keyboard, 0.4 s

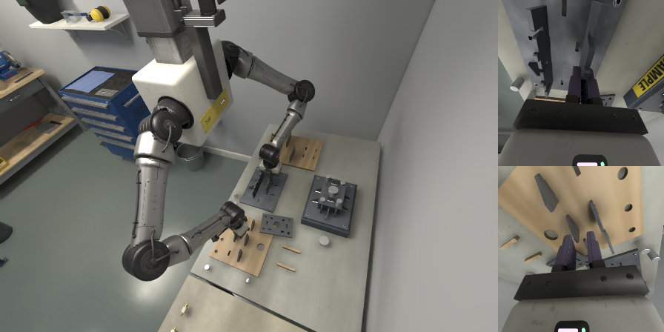R -164 931 408, 0 100 0, -73 0 69, 22. L -6 931 697, 0 100 0, 92 0 -40, 6. Base. Camera 1022, -10 76 64, 99 13 0

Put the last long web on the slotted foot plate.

R> a11 f14 s66 q16 L> a13 f23 s10 x6
